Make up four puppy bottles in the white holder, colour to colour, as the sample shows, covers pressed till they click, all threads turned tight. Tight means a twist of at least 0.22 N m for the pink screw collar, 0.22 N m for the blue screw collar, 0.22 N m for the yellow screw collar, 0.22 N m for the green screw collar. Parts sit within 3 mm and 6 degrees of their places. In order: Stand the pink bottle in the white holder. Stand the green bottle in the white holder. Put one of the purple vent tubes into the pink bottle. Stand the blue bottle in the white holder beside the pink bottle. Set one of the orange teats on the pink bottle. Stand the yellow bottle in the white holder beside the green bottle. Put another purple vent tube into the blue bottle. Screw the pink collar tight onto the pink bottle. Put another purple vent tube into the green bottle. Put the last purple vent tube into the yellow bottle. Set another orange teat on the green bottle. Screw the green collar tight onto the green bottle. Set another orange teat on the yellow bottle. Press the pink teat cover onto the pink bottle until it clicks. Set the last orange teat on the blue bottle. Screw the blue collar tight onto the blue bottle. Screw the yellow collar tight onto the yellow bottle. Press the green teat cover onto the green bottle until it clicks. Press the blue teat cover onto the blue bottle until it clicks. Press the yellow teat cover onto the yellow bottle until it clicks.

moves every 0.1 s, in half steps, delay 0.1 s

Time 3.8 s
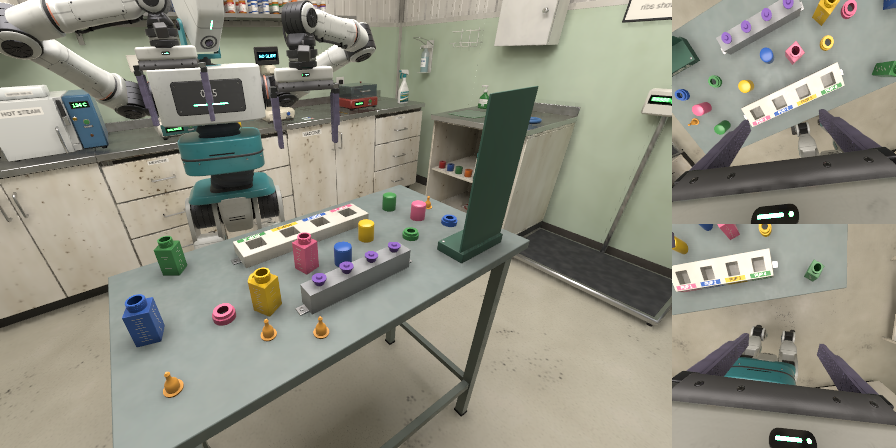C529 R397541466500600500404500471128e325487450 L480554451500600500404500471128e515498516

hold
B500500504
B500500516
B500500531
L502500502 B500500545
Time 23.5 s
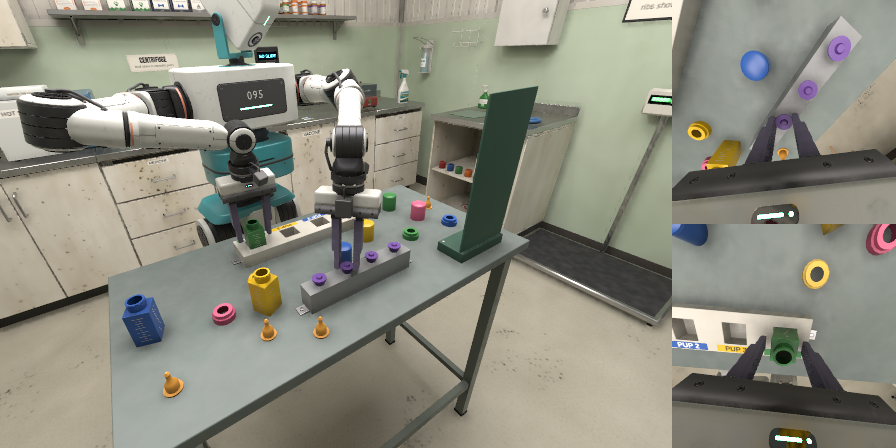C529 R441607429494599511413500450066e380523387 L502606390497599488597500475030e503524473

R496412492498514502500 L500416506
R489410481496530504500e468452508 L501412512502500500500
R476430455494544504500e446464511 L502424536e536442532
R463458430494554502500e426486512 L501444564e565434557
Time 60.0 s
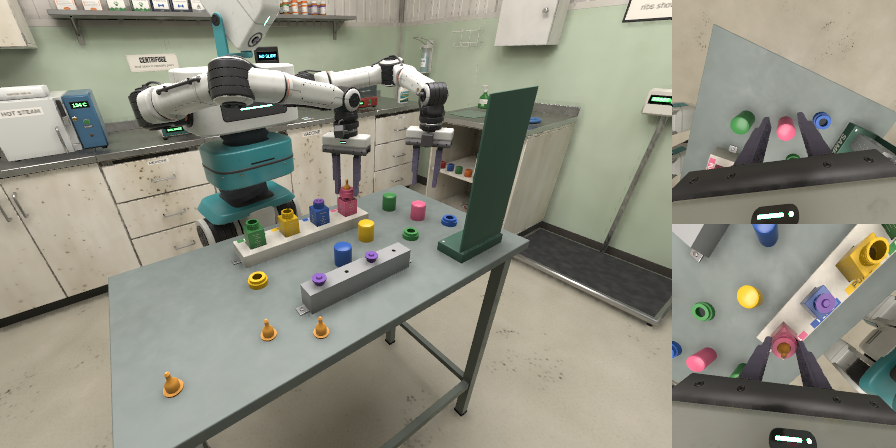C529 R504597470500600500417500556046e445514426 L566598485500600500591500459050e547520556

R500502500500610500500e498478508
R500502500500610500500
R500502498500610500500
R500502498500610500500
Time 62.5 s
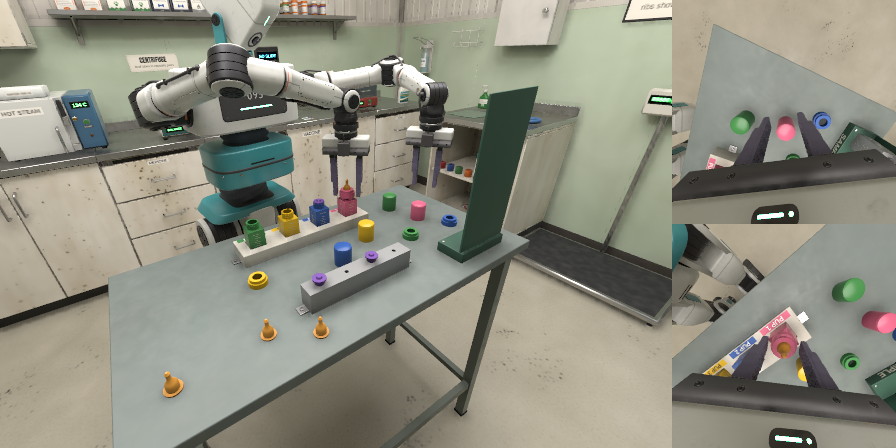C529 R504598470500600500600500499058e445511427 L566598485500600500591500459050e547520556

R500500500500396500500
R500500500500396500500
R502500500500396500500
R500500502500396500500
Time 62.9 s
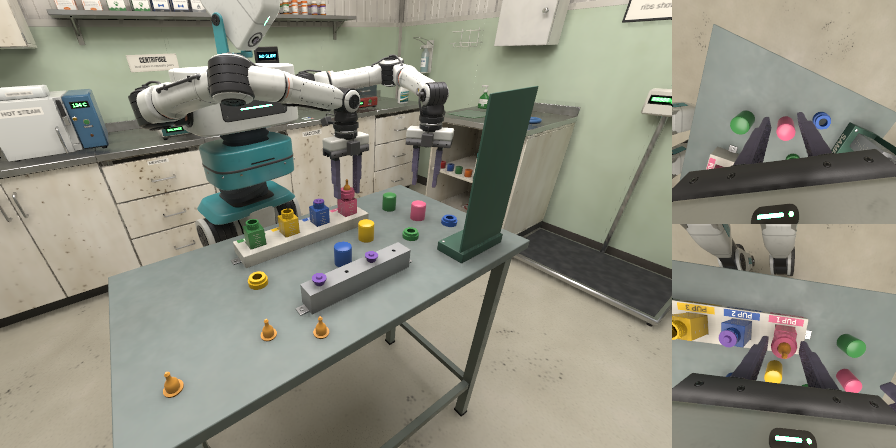C529 R504598470500600500572500570058e445515426 L566598485500600500591500459050e547520556

R500500500500396500500
R500500500500396500500
R500500500500398500500
R500500500500398500500
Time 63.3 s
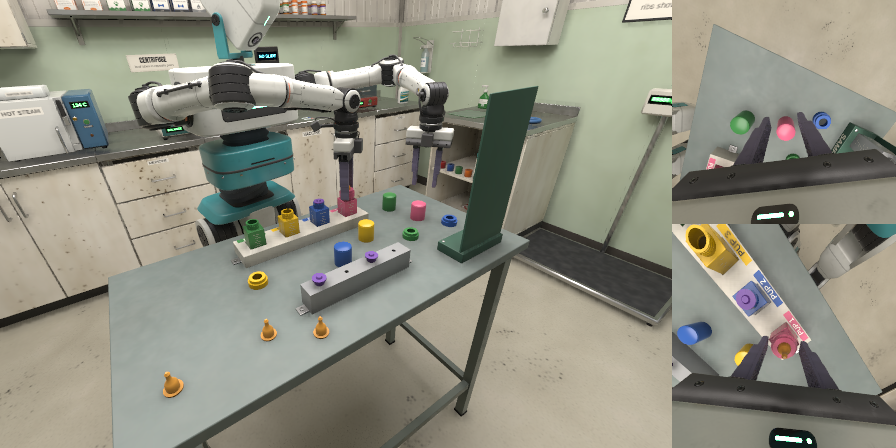C529 R504598470500600500502500600058e446518425 L566598485500600500591500459050e547520556

R500500500500396500500
R500500500500396500500
R500500500500396500500
R500500500500396500500
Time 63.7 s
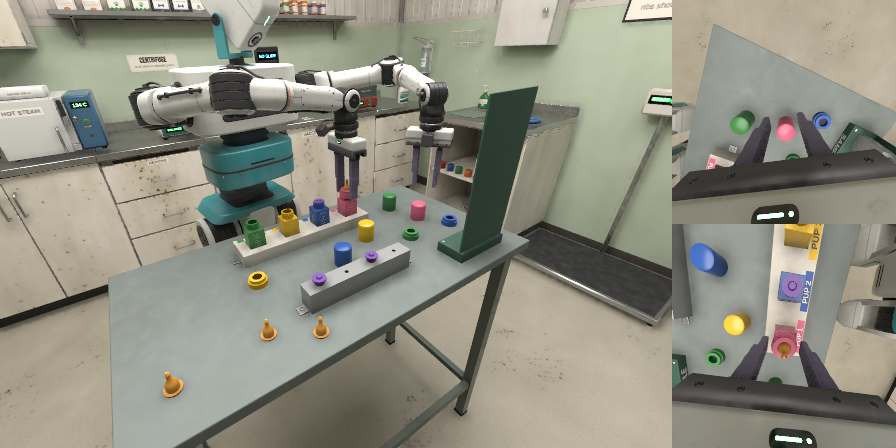C529 R504598470500600500431500572058e446520424 L566598485500600500591500459050e547520556

R500500500500396500500
R500500500500396500500
R500502500500396500500
R500502500500396500500
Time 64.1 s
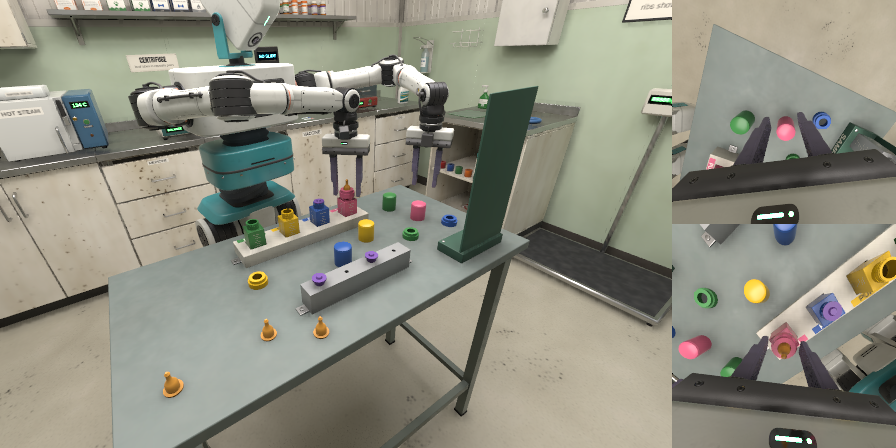C529 R504598470500600500400500503058e445522423 L566598485500600500591500459050e547520556

R500500500500396500500
R500498500500398500500
R500500500500398502500
R500500500500396500500
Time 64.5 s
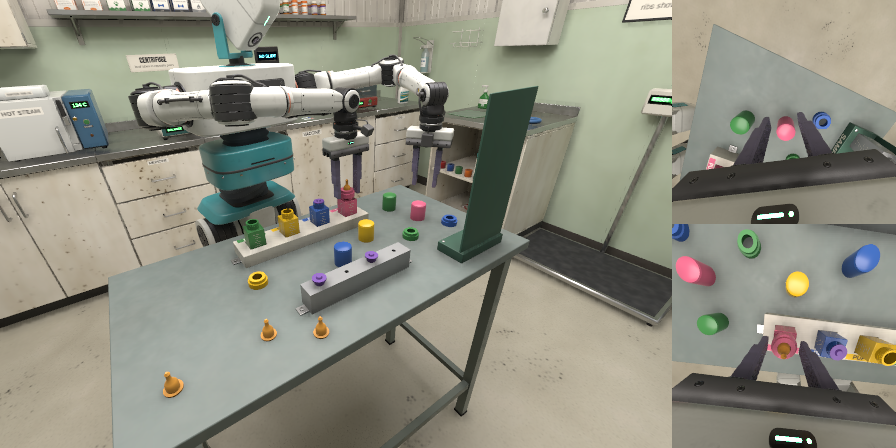C529 R504598470500600500427500432058e446524423 L566598485500600500591500459050e547520556

R500500500500396500500
R500500500498396500500
R500500500500396500500
R500500500500396500500
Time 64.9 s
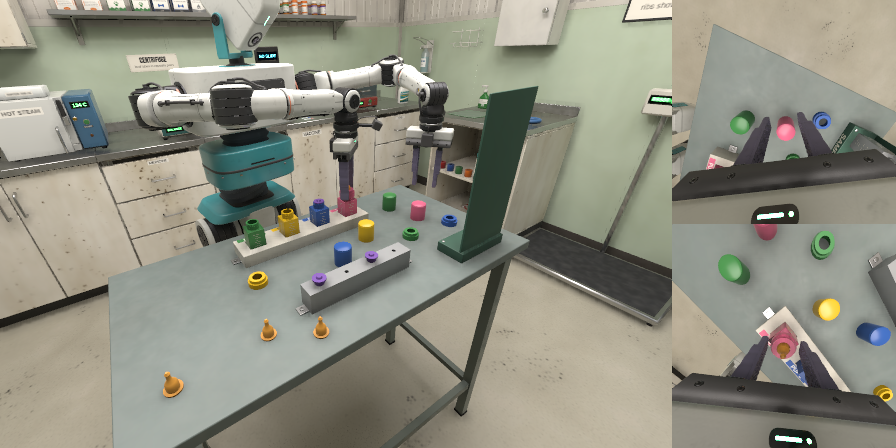C529 R504598470500600500496500400058e446526423 L566598485500600500591500459050e547520556

R500500498500404500500
R500500500500440500500
R500500500500478500500
hold
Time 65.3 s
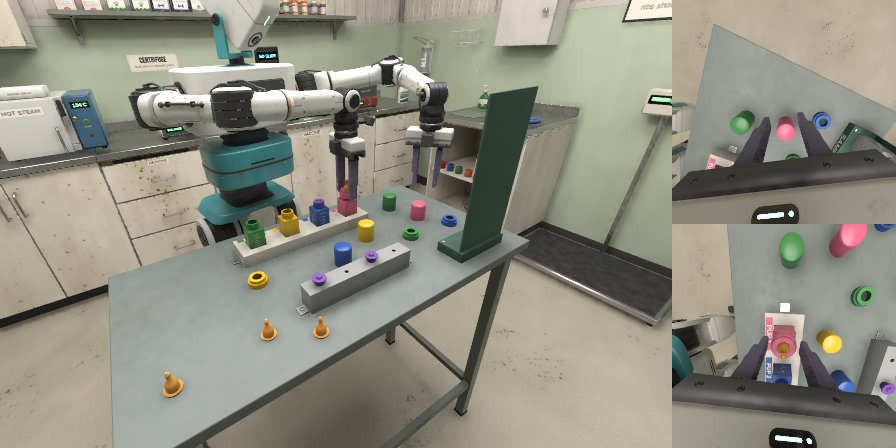C529 R504598470500600500550500413058e446526423 L566598485500600500591500459050e547520556

R500500500500500500460
R500500500500502500460
R500500500500502500460
hold
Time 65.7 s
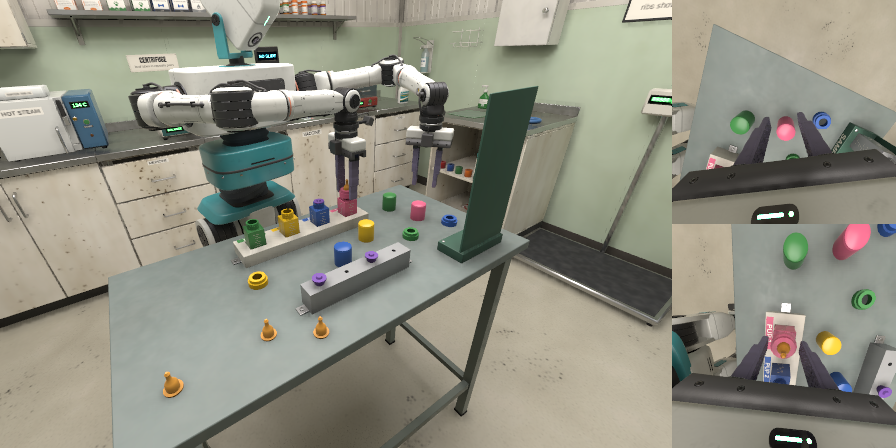C529 R504598470500600500550500413057e446526423 L566598485500600500591500459050e547520556

R500500500500500500460
R500500500500500500490
R500500500500500500490
R500500500500500500490
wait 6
R500500500500542500500
R500502500500586500500
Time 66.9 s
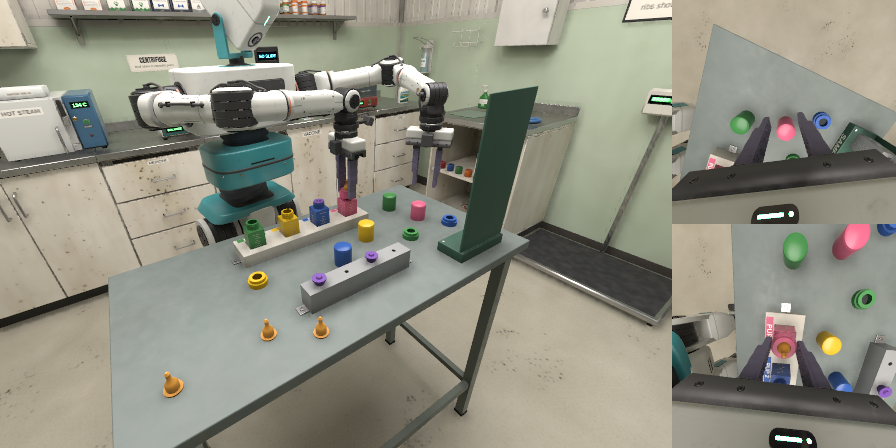C529 R504598470500600500547500412046e446526423 L566598485500600500591500459050e547520556

R500502500500602500500
R500502500500604500500
R500502500500604500500
R500502498500604500500
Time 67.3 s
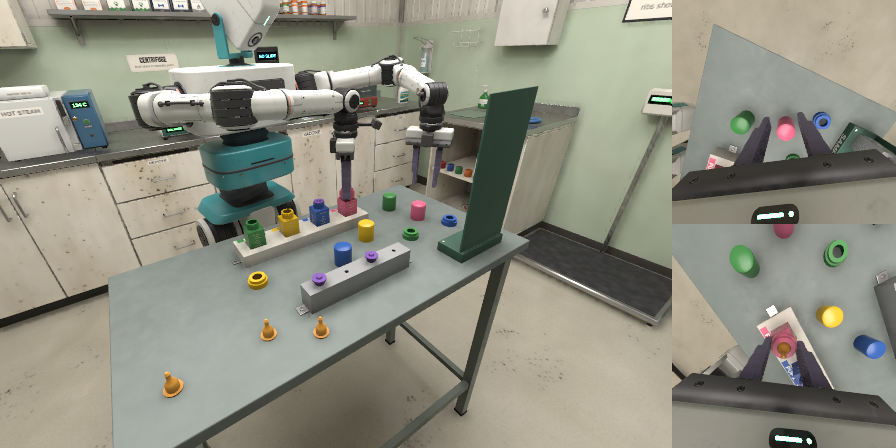C529 R504598470500600500473500404046e446525423 L566598485500600500591500459050e547520556

R500502498500604500500
R500502498500604500500
R500502498500604500500
R500502498500604500500e502488504
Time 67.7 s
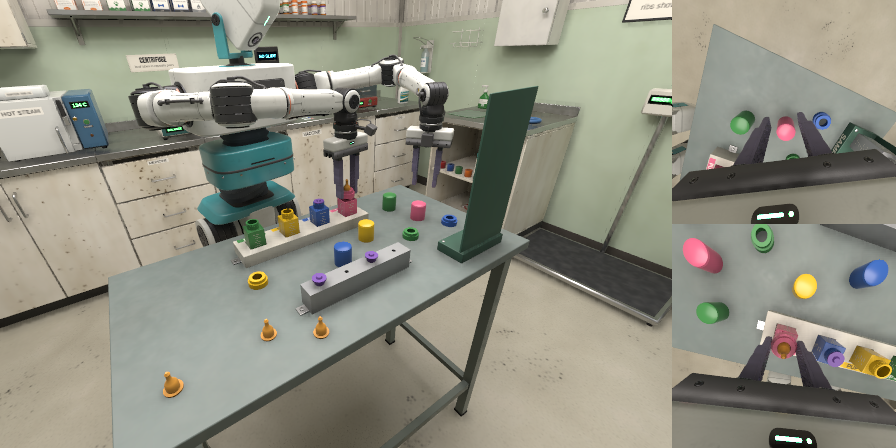C529 R504598470500600500413500451046e445524423 L566598485500600500591500459050e547520556

R500502498500604500500
R500502498500604500500
R500502498500604500500
R500502500498604500500
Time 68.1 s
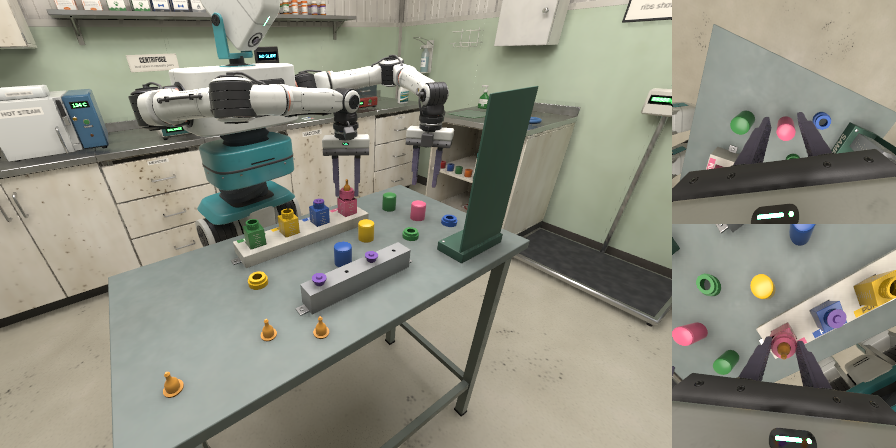C529 R504598470500600501404500526046e445522423 L566598485500600500591500459050e547520556

R500502500498604500500
R500502498500604500500
R500502498500604500500
R500502498500604500500
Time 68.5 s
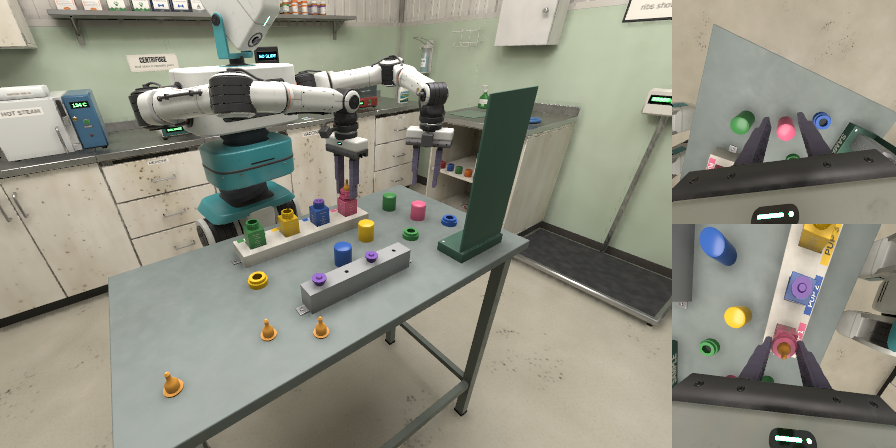C529 R504598470500600500450500587046e445520424 L566598485500600500591500459050e547520556

R500502500500604500500
R500502500500604500500
R500502500500604500500
R500502500500604500500e500478508
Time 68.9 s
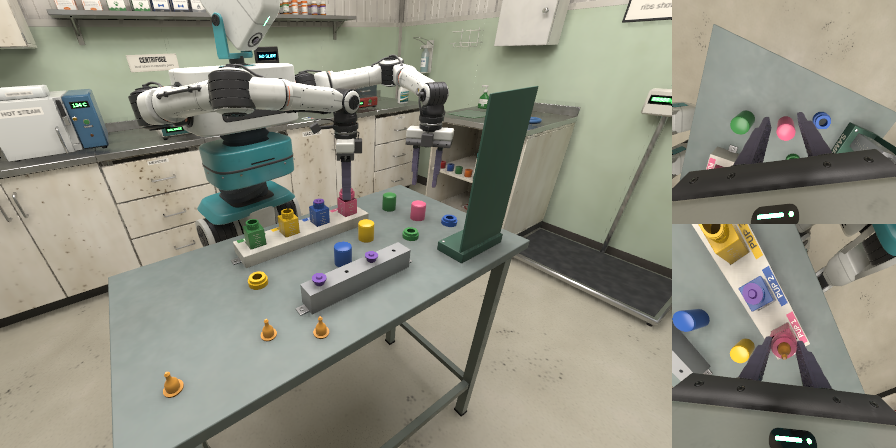C529 R504598470500600500526500597046e445518424 L566598485500600500591500459050e547520556

R500502500500604500500
R500502500500604502500
R500502500500602502500
R500502500500602500500
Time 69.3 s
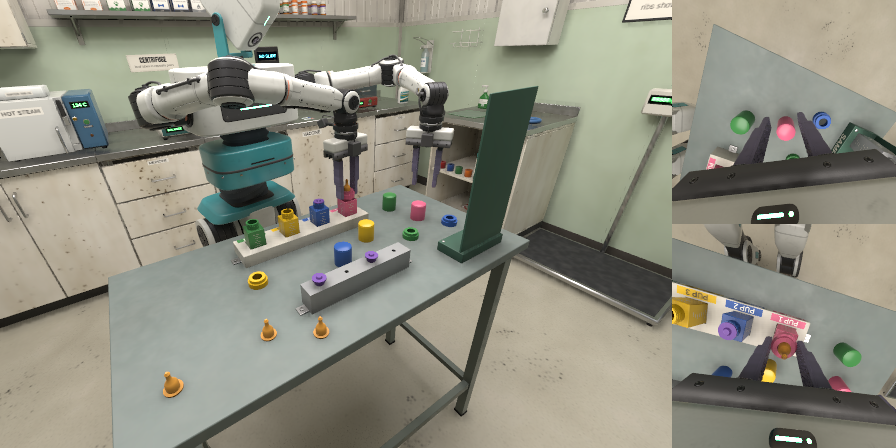C529 R504599470500600500586500551046e445514426 L566598485500600500591500459050e547520556

R500502500500604500500
R500502500500604500500
R500502500500604500500
R500502500500596500512
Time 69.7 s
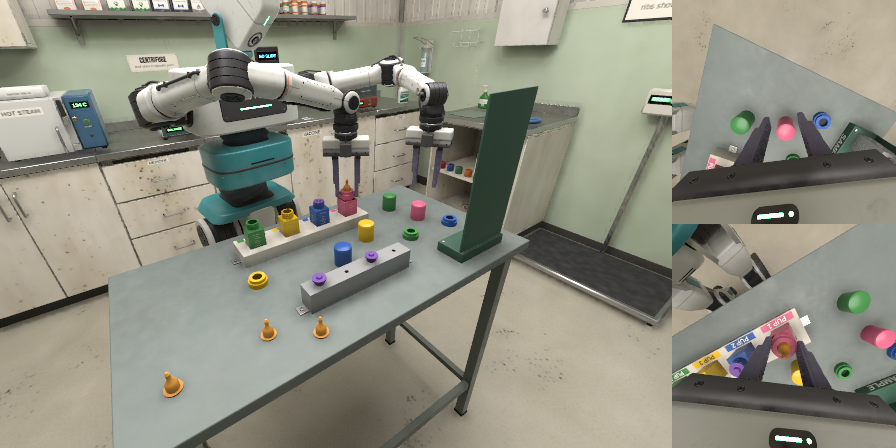C529 R504599470500600500597500476046e445510428 L566598485500600500591500459050e547520556

R500500500500560500500
R500500500500522500500
hold
hold
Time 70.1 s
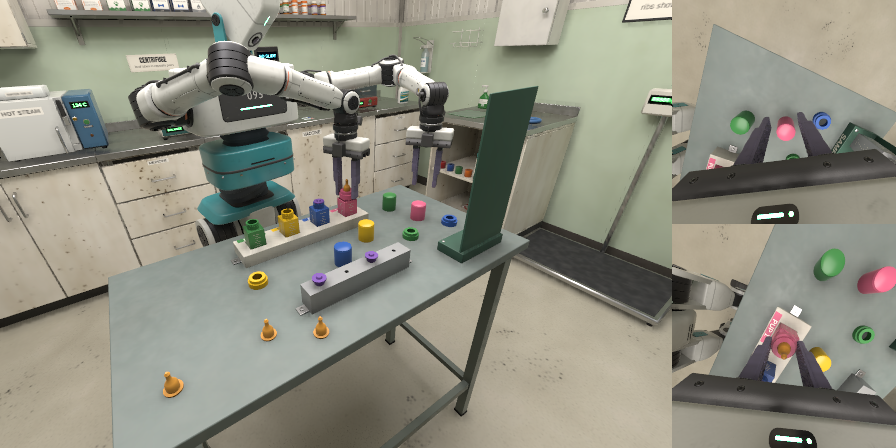C529 R504599470500600500581500442049e445508428 L566598485500600500591500459050e547520556

hold
R502500500500492500500
R502500500500456500500
R500500500500416500500
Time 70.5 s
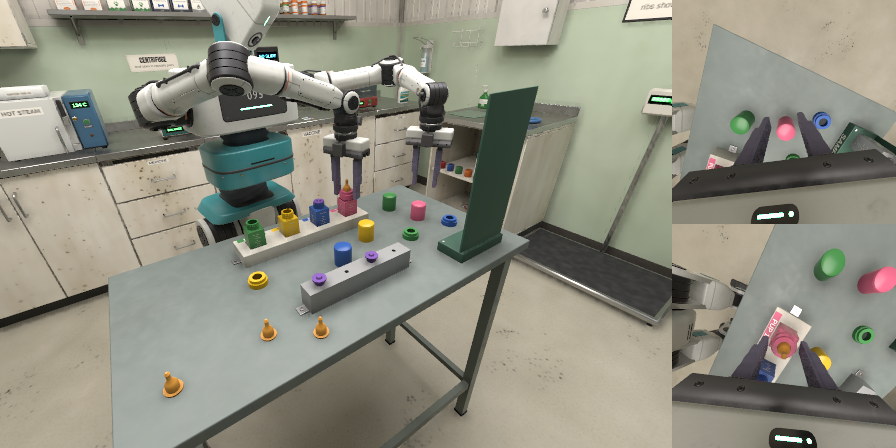C529 R504599470500600500585500448058e445509428 L566598485500600500591500459050e547520556

R500500500500398500500
R500500500500394500500
R500500500500394500500
R500500498500394500500
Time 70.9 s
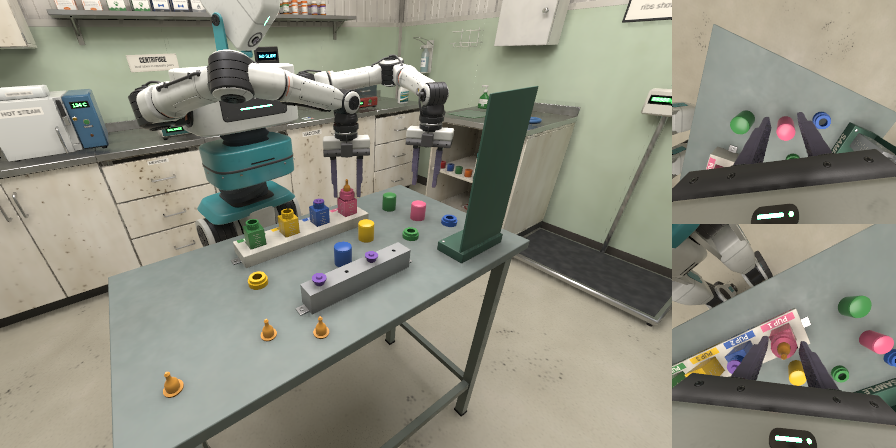C529 R504599470500600500598500521058e445513426 L566598485500600500591500459050e547520556

R500500500500394500500
R500500500500394500500
R500500500500394498500
R500502500500394500500
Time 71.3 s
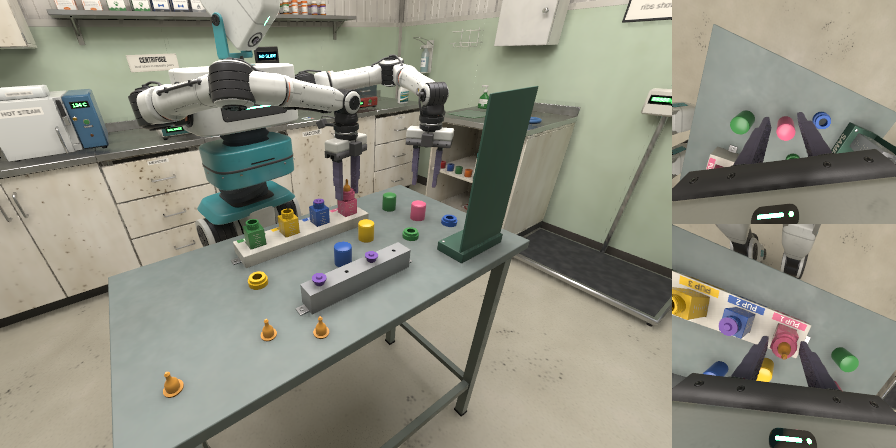C529 R504599470500600500554500584058e445517425 L566598485500600500591500459050e547520556

R500500500500394500500
R500500500500400500500
R500500500500438500500
R500500500500478500500
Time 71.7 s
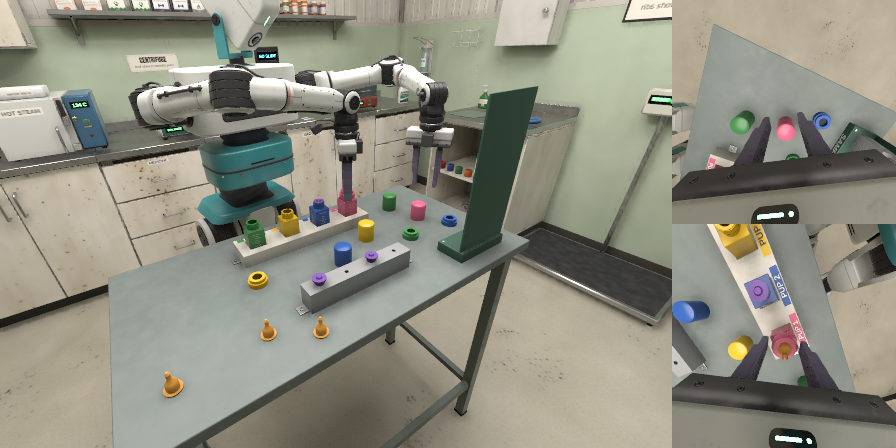C529 R504599470500600500482500598058e446519424 L566598485500600500591500459050e547520556

hold
R500500500500500500460
R500500500500502500460
R500500500500502500460
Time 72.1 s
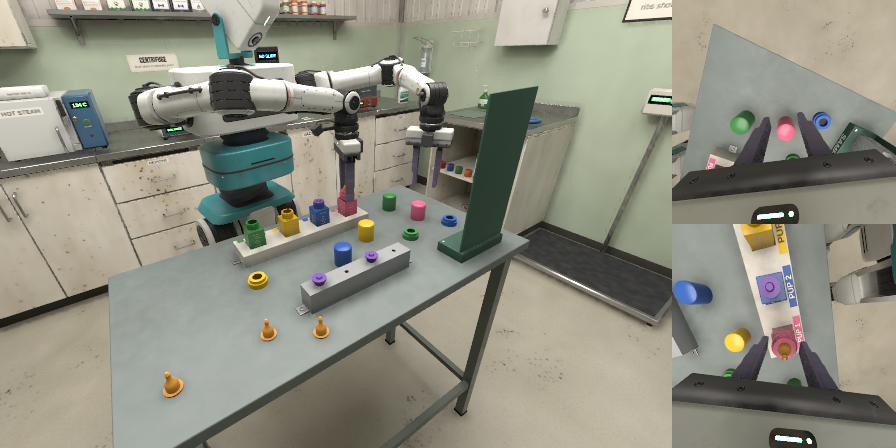C529 R504599470500600500479500598058e446519424 L566598485500600500591500459050e547520556

hold
R500500500500500500460
R500500500500500500490
R500500500500506500490
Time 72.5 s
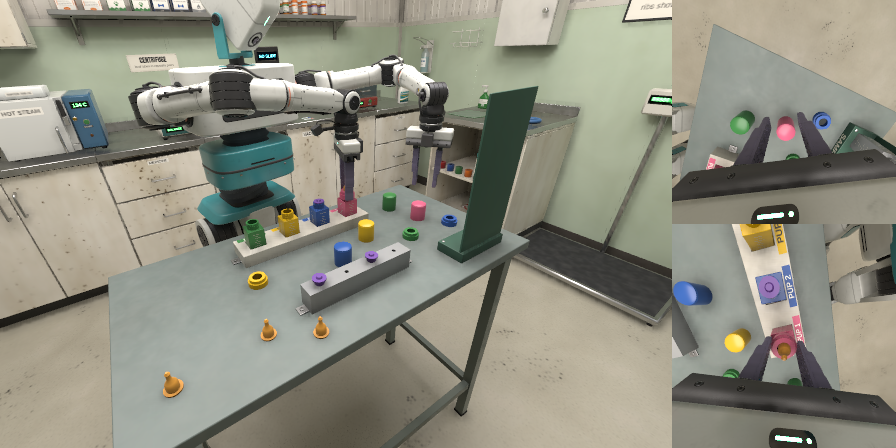C529 R504599470500600500479500598046e446519424 L566598485500600500591500459050e547520556

R500500500500536500490
R500500500500570500500
R502502500500586500500
R502502500500588500500
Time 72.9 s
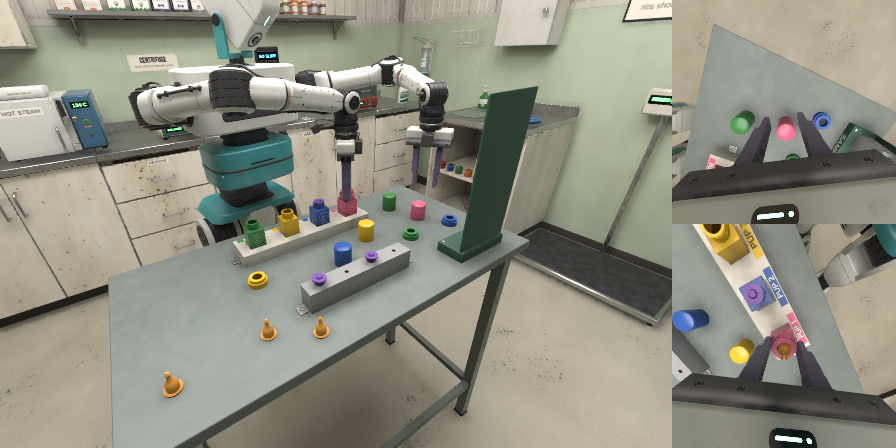C529 R504599470499600500522500597046e446518425 L566598485500600500591500459050e547520556

R500502500500588498500
R500502500500588498500
R502502498500588500500
R502502498500586500500
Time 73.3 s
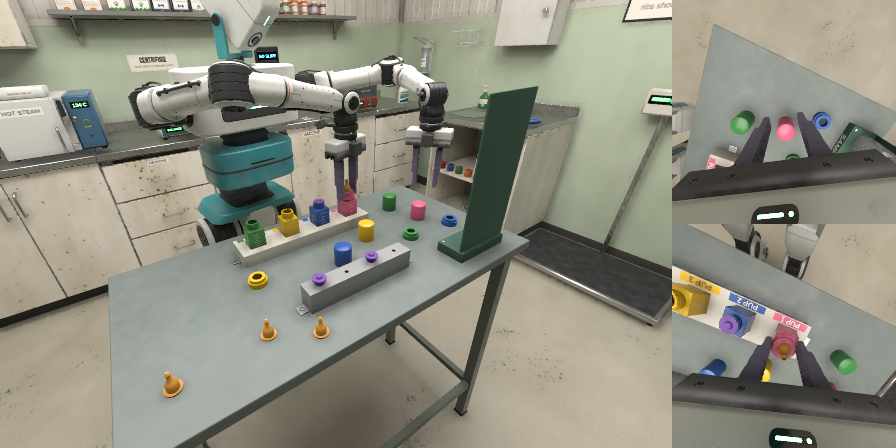C529 R504599470500600500578500563046e446516425 L566598485500600500591500459050e547520556

R502502500498574500500
R500500500498558500500
R500500498500544498500
R500500498500534498500
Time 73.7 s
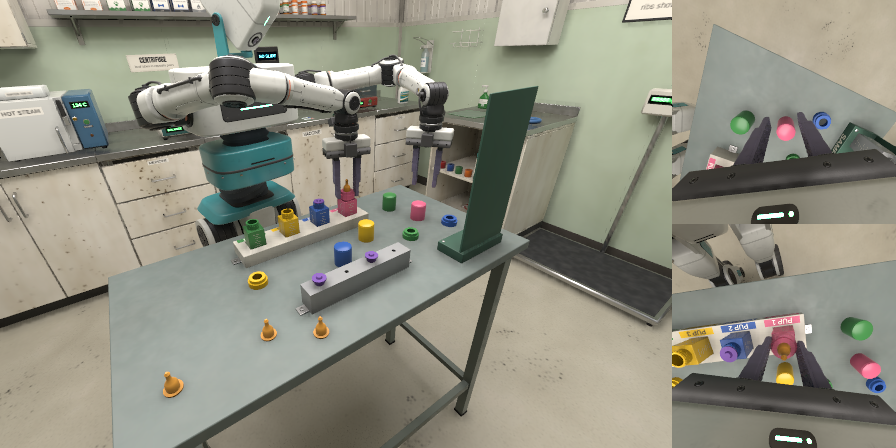C529 R504599470500600500597500524046e446514426 L566598485500600500591500459050e547520556

R500500498500528500500
R500500500500522500500
R500500500500496500500
hold
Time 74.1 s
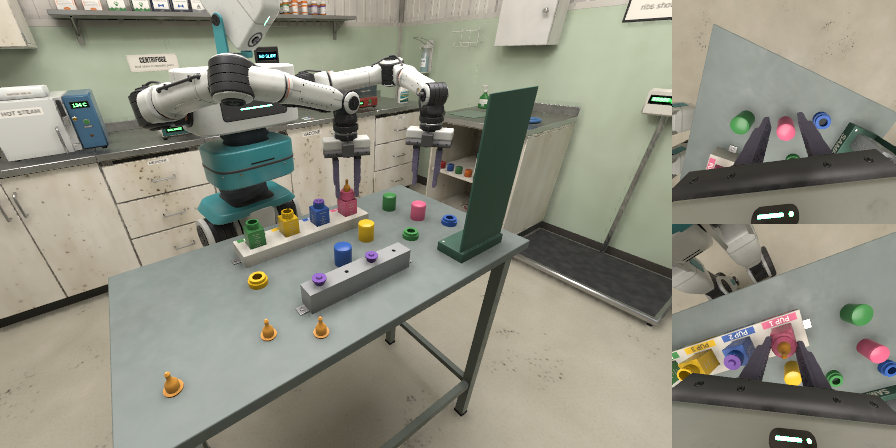C529 R504599470500600500599500514046e445513426 L566598485500600500591500459050e547520556

hold
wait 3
R500500500500498500521
hold
R500500500500500500500
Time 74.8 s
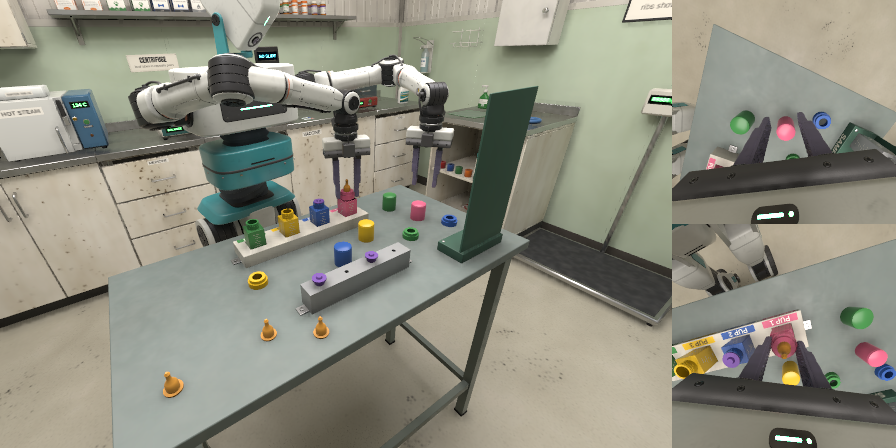C529 R504599470500600500599500517046e445513426 L566598485500600500591500459050e547520556

hold
hold
hold
R500494500
R500466500
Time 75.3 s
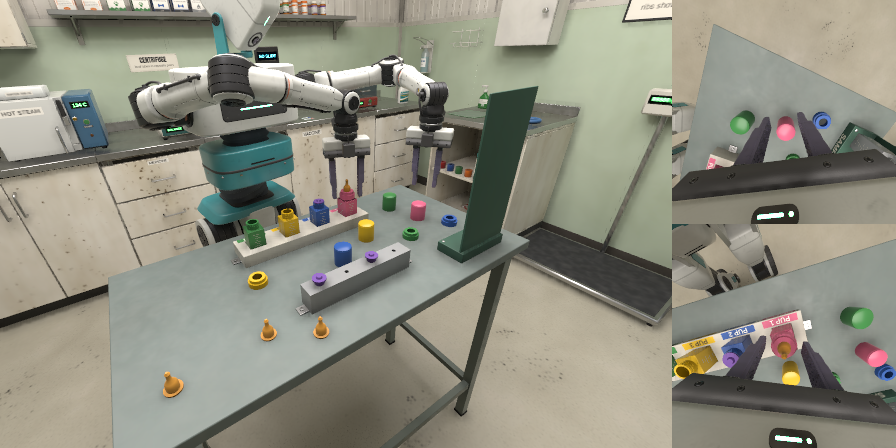C529 R504599470500600500599500516067e445513426 L566598485500600500591500459050e547520556

R500436498500496500484
R497414484500476500500
R492412464500454500500
R487436433500442500500
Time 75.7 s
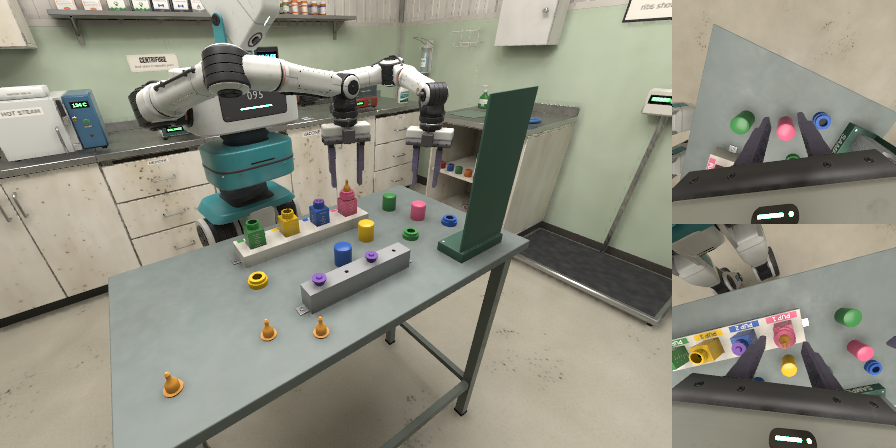C529 R504584467501600500596499529067e441506423 L566598485500600500591500459050e547520556

R482468409500438502500
R479496397500436502500
R481512393500436500500
R481524395498436500500
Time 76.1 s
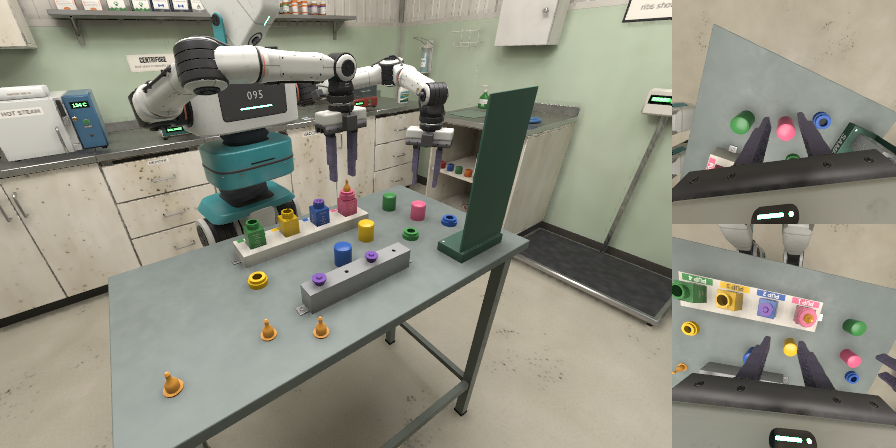C529 R500579448501600500572499569051e432508411 L566598485500600500591500459050e547520556

R479530395498436500500
R479534397498436502500
R479534397500436500500
R481536397500434500500
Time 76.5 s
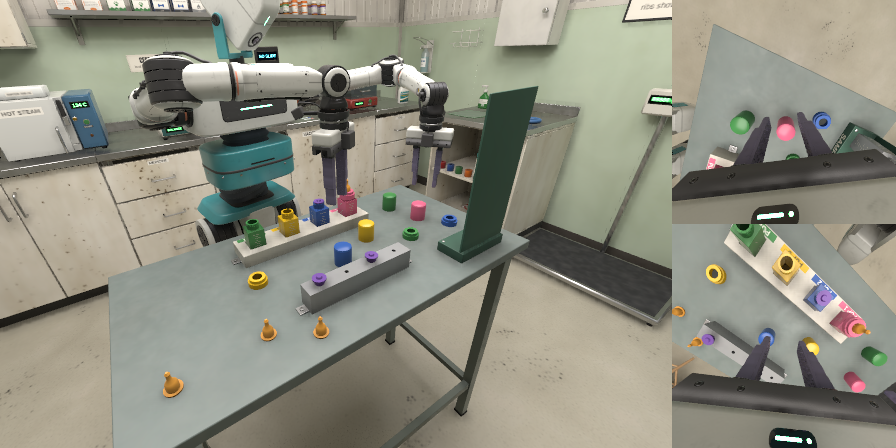C529 R496585425500600500532500595051e423515401 L566598485500600500591500459050e547520557

R481534397498434500500
R481534399498436500500
R481534397500436500500
R479534397500436500500
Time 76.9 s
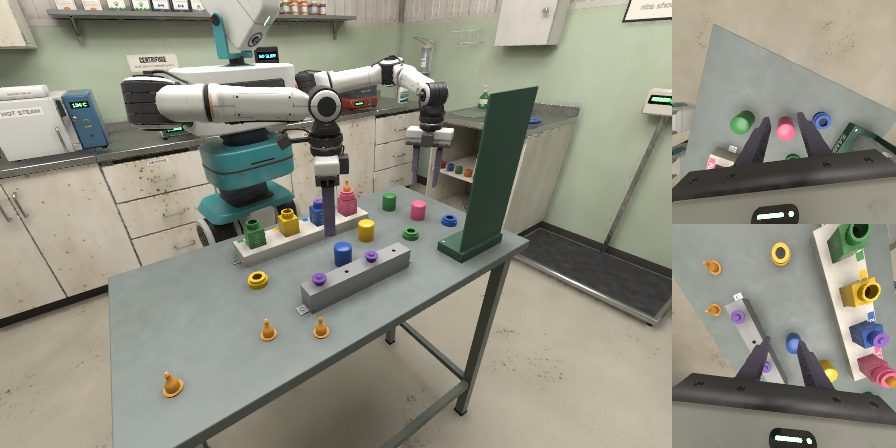C529 R491593402500600500485500599051e416522396 L566598485500600500591500459050e547520557

R481532401498438500500
R486526419498448500500
R489520442498460500500
R494512468498478498500
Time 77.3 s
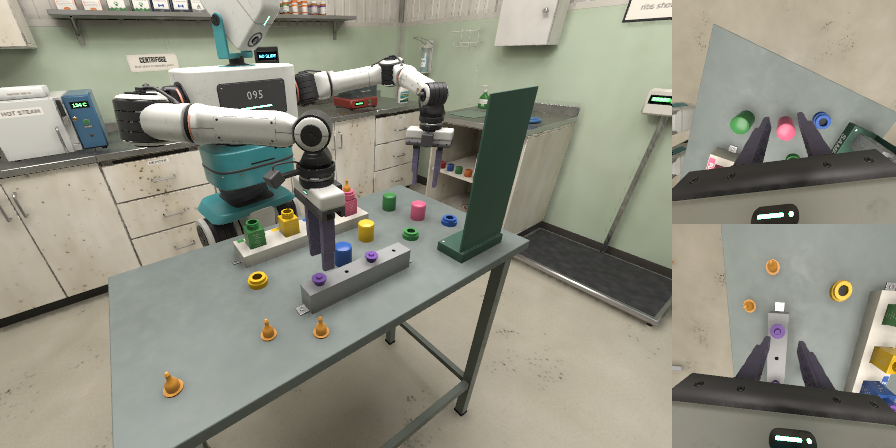C529 R488599383500600501446499584051e414526394 L566598485500600500591500459050e547520557

R498508490
R500504500500500500500
hold
hold
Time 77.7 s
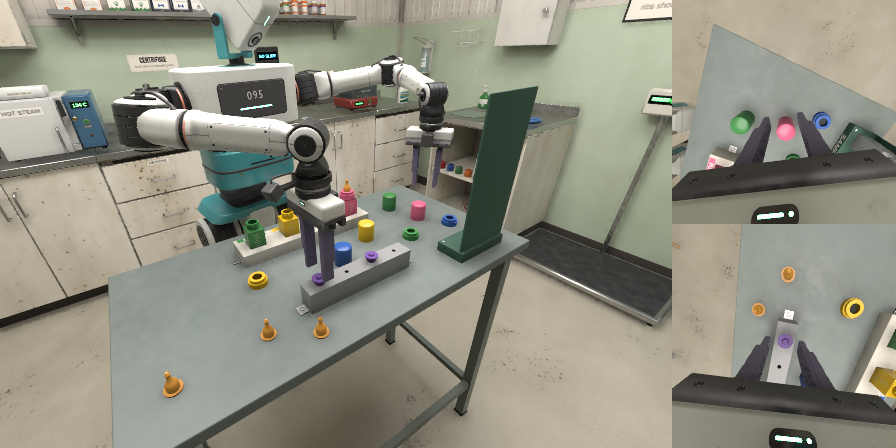C529 R487601380500600500441500581051e413527394 L566598485500600500591500459050e547520556

hold
hold
R500510502
R498522504
R496526504
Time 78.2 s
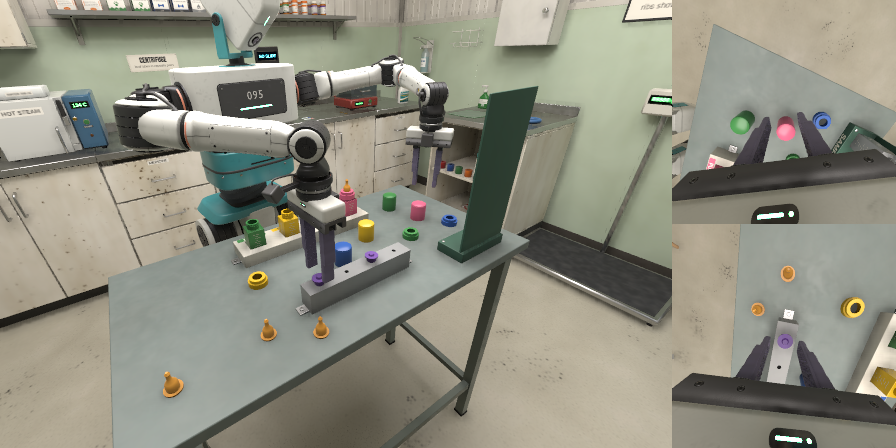C529 R487603381500600500441500581051e413528394 L566598485500600500591500459050e547520556

R498520500
R500512500
R500506500
R500502500
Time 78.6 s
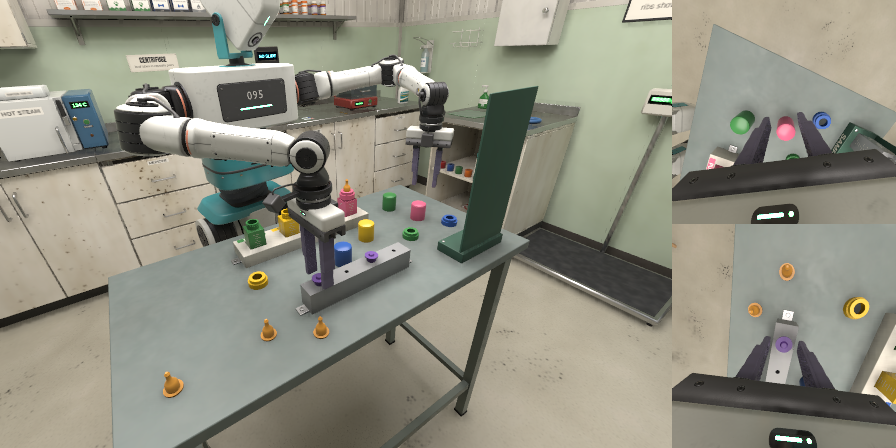C529 R487606381500600500441500581051e413530394 L566598485500600500591500459050e547520556

R500500500500500500476
hold
hold
hold
hold
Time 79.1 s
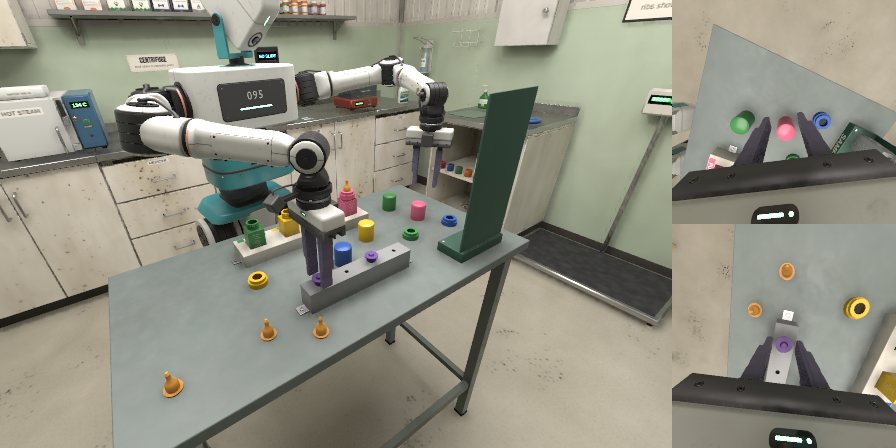C529 R487606381500600500441500581031e413530394 L566598485500600500591500459050e547520556

hold
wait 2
R500472500
R500440500
R498418502
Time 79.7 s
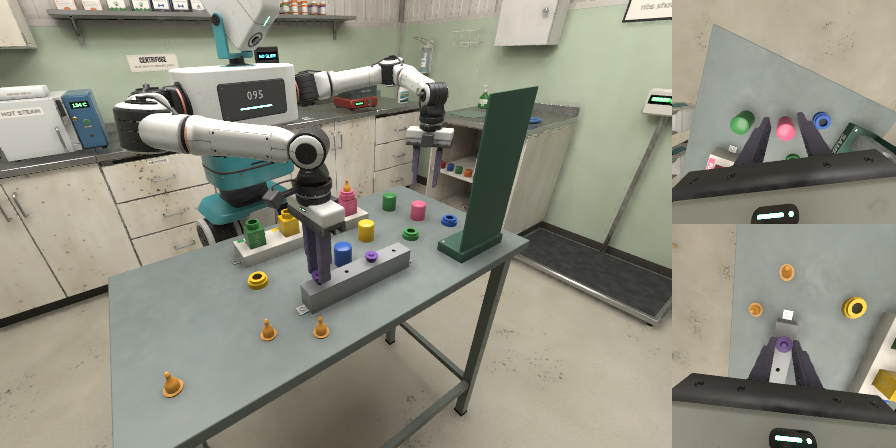C529 R487600381500600500441500581030e413527394 L566598485500600500591500459050e547520556

R492412508
R473422529
R452440550e449458486
R439458563
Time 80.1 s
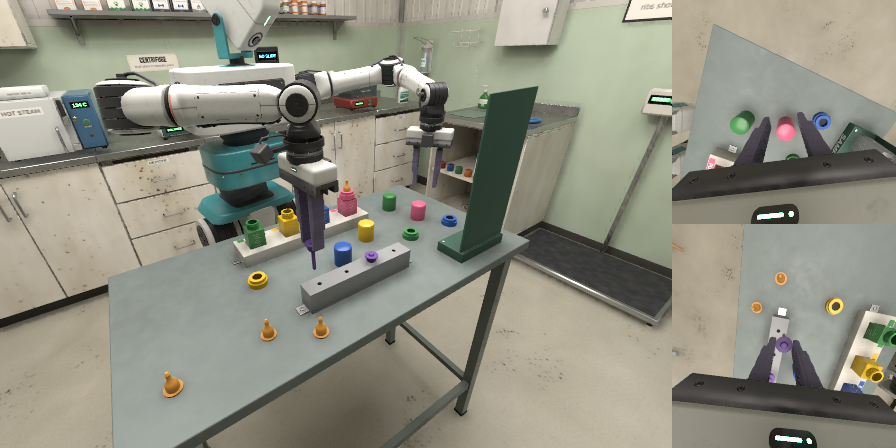C529 R481583387501600499441501581030e406517392 L566598485500600500591500459050e547520556

R433470569
R432480573
R432484573
R432486575
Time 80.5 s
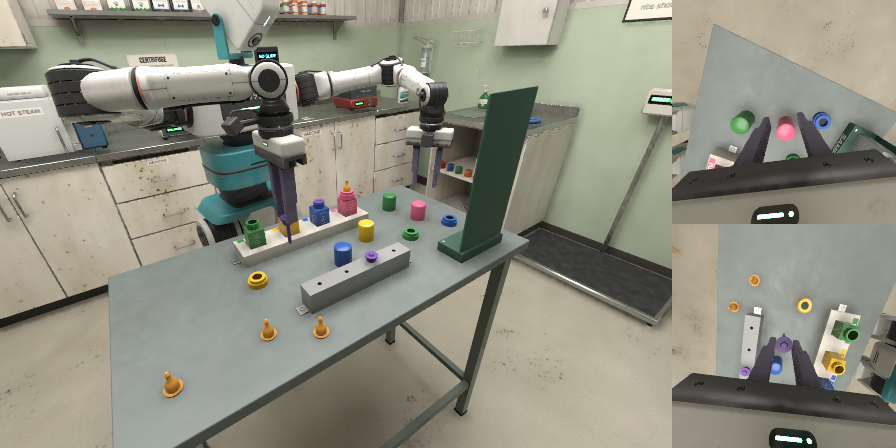C529 R467578402501600499441501581030e392514389 L566598485500600500591500459050e547520556

R430486576
R430488576
R430494576e460484502
R432506573
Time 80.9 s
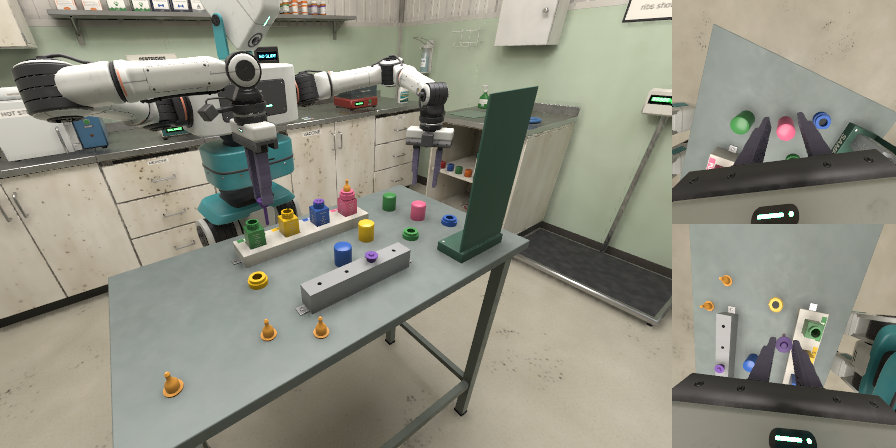C529 R452575418501600499441501581030e382511389 L566598485500600500591500459050e547520556

R437520567
R456546546
R477568525
R493568510
